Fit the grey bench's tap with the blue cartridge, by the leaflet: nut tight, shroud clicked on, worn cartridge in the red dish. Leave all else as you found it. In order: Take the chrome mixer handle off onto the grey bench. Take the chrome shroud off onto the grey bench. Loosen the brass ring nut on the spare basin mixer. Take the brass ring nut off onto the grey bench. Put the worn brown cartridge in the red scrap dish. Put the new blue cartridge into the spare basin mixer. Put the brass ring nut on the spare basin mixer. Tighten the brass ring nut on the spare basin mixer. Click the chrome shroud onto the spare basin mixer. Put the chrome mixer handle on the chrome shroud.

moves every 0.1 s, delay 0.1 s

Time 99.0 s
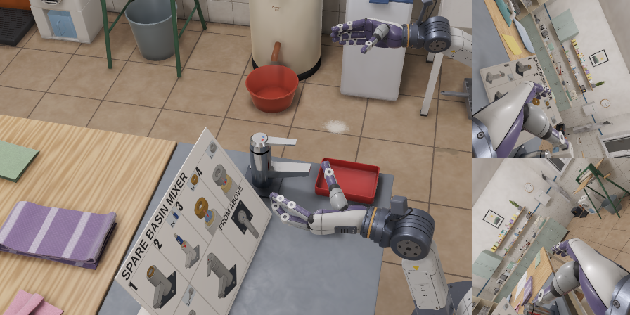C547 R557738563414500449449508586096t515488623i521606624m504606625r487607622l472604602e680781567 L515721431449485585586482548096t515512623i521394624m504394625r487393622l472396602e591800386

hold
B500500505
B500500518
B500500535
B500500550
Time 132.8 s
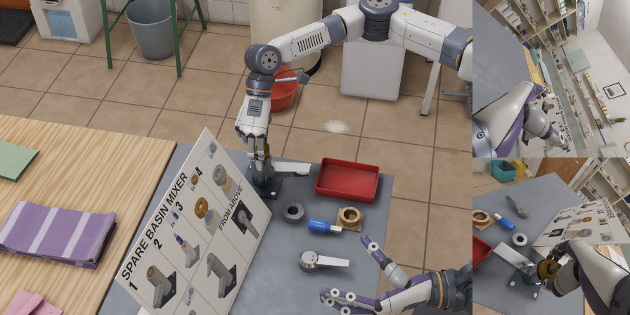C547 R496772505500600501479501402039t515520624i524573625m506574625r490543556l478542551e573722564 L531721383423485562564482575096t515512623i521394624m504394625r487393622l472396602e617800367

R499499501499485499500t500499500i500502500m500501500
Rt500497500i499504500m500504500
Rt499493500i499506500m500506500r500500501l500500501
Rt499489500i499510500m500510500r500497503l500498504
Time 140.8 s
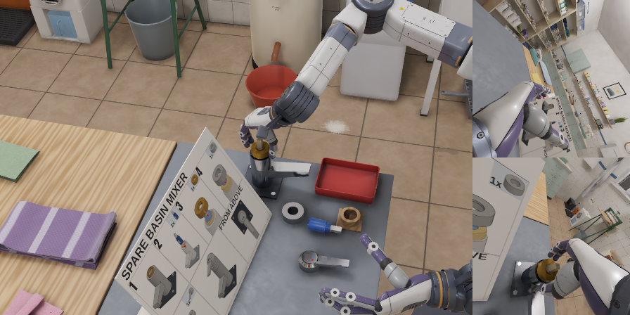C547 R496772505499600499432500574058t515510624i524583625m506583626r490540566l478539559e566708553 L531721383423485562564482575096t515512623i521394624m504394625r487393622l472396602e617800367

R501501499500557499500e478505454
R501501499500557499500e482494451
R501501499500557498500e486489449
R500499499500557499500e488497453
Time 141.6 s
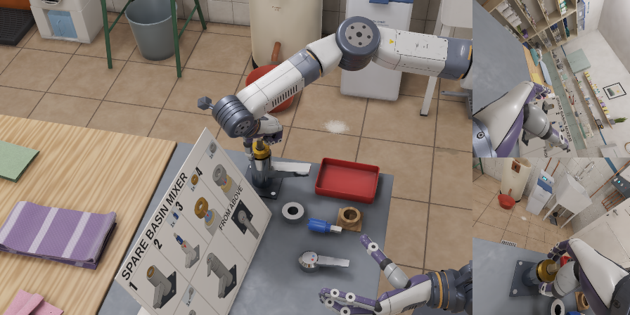C547 R496772505500600500567500575048t515515624i524577625m506578626r490540566l478539559e552709520 L531721383423485562564482575096t515512623i521394624m504394625r487393622l472396602e618800367

R501501500500499499500t501502500i499501500m500500499
R501501500500484500500t502519496i498494499m500493497r500500498l501500498
R500501500500465500500t504536489i498486496m499486494r500500497e506481517
R500500501500450500500t504543484i498480494m499482493l501500497
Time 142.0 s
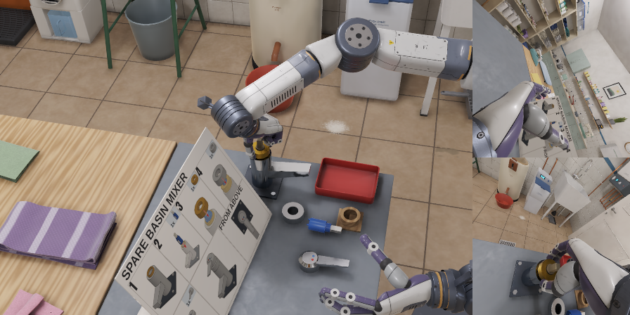C547 R496772505500600500560500580041t516518624i523574626m506574625r490540565l479539558e552710519 L531721383423485562564482575096t515512623i521394624m504394625r487393622l472396602e618800367

R500499502500444500500t503540485r500500497
R500499502500443500500i498478494m500480493r500500497l501500498e515477536
R500499502500443500500t503543482i498476493m500479492l501501498
R500499502500444500500r500500497l500501498
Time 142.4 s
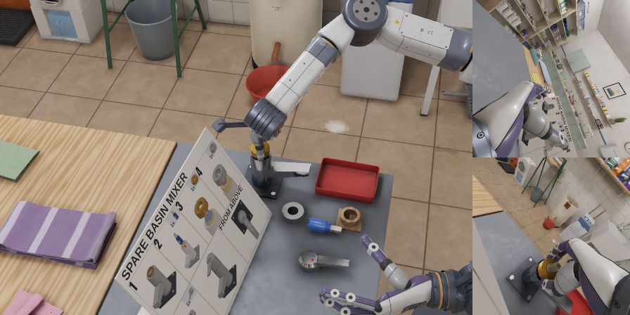C547 R496772505500600500489500599039t516519624i524573625m506573624r490540561l479540556e557701531 L531721383423485562564482575096t515512623i521394624m504394625r487393622l472396602e618800367

R500499501500444500500t503542483i497478493m500480493l500500498e522490544
R500499501500443500500t502540485i497479494m500481494r500501497l500500498
R500499501500444501500t502538487i497480495m499483495l500501498
R501499501499444500500t501536488i498481495r500501498l500501498
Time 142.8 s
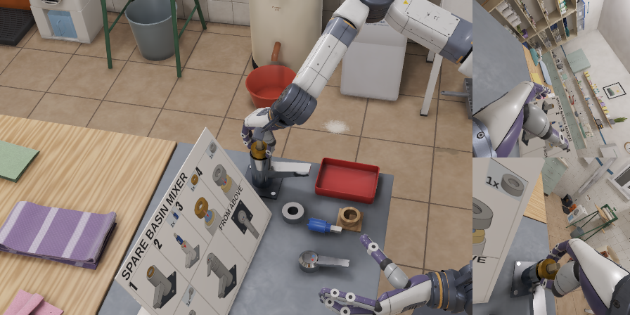C547 R496772505501600500423501563039t516520624i524573625m507573625r490541558l479540553e565696547 L531721383423485562564482575096t515512623i521394624m504394625r487393622l472396602e618800367

R501499501499444500500t501533490i498482496m499484495r500501498
R501499501499446500500t500531491i498482496m500485495l500501499
R501499501499452501500t500530491i498483496r500501499
R501499501499456501500t500528492m500486496r500502499
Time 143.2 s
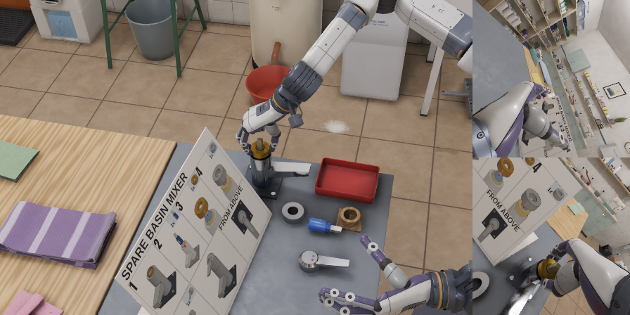C547 R496772505501600500400501495039t515520624i524574626m506574625r490542556l478542551e575701563 L531721383423485562564482575096t515512623i521394624m504394625r487393622l472396602e618800367

R500499501499459500500t500529491m500485495
R500499501499460500500t501533489i498480495m500482494
R500499501499461500500t502534489e499530506
R500499501499459500500t502535489i498479495e493541501
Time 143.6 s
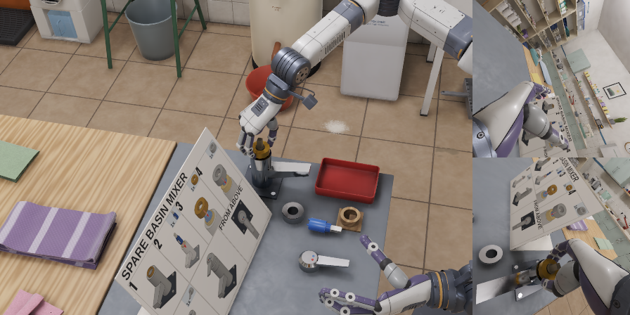C547 R496772505500600501418501443039t514520624i523574625m506574625r490543556l478542551e579707568 L531721383423485562564482575096t515512623i521394624m504394625r487393622l472396602e618800367

R499499501499457500500t502533489i499481495m500483494e488544494
R499499501500453500500t501524494i499485497m500487496
R500500501500449500500t501527492i498484496m500486495
R500499501500454500500t501516497i499491498m500492498
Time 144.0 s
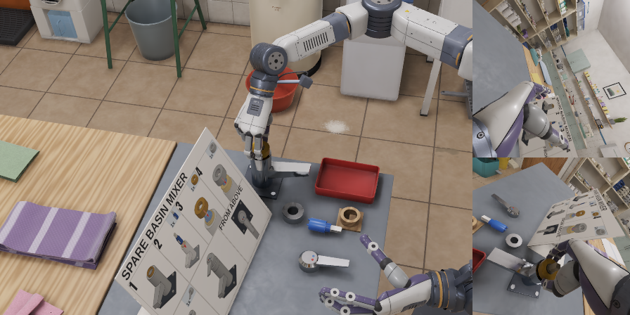C547 R496772505500600501465501406039t514520624i525574626m506574625r490543556l478542551e575722566 L531721383423485562564482575096t515512623i521394624m504394625r487393622l472396602e618800367

R500499501499471500500t500502500i500499500m500499500
R500499500500488500500t500498500i500502500m500502500
Rt500497500i500504500m500504500
R500500501t500491500i500509500m500509500r500499502l500499501
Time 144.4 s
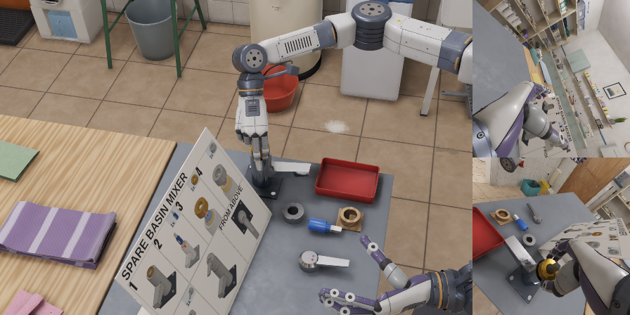C547 R496772505500600500500500400044t514517624i524576626m506576626r490543556l478542551e568725558 L531721383423485562564482575096t515512623i521394624m504394625r487393622l472396602e618800367

Rt501490500i499510500m500510500r500498504l501498503
Rt501494500i499505500m500505500r500496505l501498506
R500500499500502499500t501499500r500498506l500499504
R500500500500520499500i500498500m500498500
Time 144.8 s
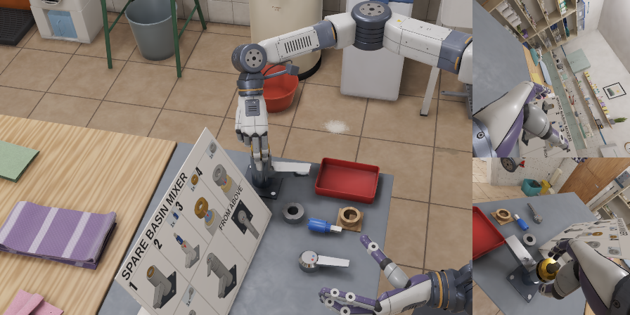C547 R496772505500600500500500400061t515509624i524584626m506585626r490540560l479540555e568725558 L531721383423485562564482575096t515512623i521394624m504394625r487393622l472396602e618800367

R500500500500540500500r500501503l500500502e523493530
R501500501500550501500t500501500r500500502
R502499500499549501500r500500502
R501499499499545500500r500500502l500500502
